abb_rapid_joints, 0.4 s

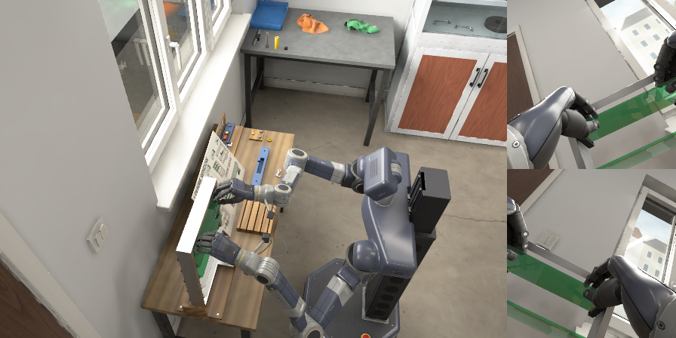R joints -3 101 -70 75 5 -68 77, 628 137 439, 85 25 -47, 48 1 88, 2, tips 16 37 125, 24 53 125, 4 53 126, -13 52 122, -26 53 109. L joints 53 76 -34 91 59 -46 11, 627 309 439, 84 -27 -47, -49 0 -87, 2, tips 15 -37 125, 21 -54 125, 3 -53 126, -12 -53 122, -28 -54 109. Torso joints 358. Base. Camera 309 996 1617, 14 -65 -74, -98 -20 -1
T_ROB_R: MoveAbsJ [-3.3,100.8,-70.3,75.4,4.9,-67.6,77.0], vmax, fine, tool0;
T_ROB_R: g_MoveTo 1.5;
T_ROB_R: Set_thumb [16.1,36.6,124.8];
T_ROB_R: Set_index [23.6,53.4,125.4];
T_ROB_R: Set_middle [3.8,52.8,125.7];
T_ROB_R: Set_ring [-13.3,52.2,121.9];
T_ROB_R: Set_little [-25.8,53.4,109.3];
T_ROB_L: MoveAbsJ [53.3,75.8,-33.5,90.9,59.4,-45.7,11.5], vmax, fine, tool0;
T_ROB_L: g_MoveTo 1.6;
T_ROB_L: Set_thumb [14.9,-37.0,124.8];
T_ROB_L: Set_index [20.7,-54.0,125.4];
T_ROB_L: Set_middle [3.4,-53.3,126.0];
T_ROB_L: Set_ring [-12.4,-53.1,122.3];
T_ROB_L: Set_little [-28.0,-54.2,109.1];
Set_torso [358.3];
Set_base [0.0,0.0,0.0];

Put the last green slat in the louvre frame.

T_ROB_R: MoveAbsJ [-3.5,101.1,-69.9,76.0,5.0,-69.0,76.9], vmax, fine, tool0;
T_ROB_R: g_MoveTo 10.5;
T_ROB_R: Set_thumb [16.1,33.3,123.8];
T_ROB_R: Set_index [24.7,58.1,125.4];
T_ROB_R: Set_middle [3.8,57.6,125.6];
T_ROB_R: Set_ring [-13.3,57.1,121.8];
T_ROB_R: Set_little [-25.9,59.3,109.2];
T_ROB_L: MoveAbsJ [53.7,76.2,-32.9,91.7,59.2,-46.7,12.5], vmax, fine, tool0;
T_ROB_L: g_MoveTo 10.4;
T_ROB_L: Set_thumb [14.9,-33.8,124.3];
T_ROB_L: Set_index [20.8,-58.7,124.8];
T_ROB_L: Set_middle [3.4,-59.1,125.8];
T_ROB_L: Set_ring [-11.8,-59.1,122.1];
T_ROB_L: Set_little [-27.8,-59.6,109.0];
Set_base [-0.1,0.0,0.0];
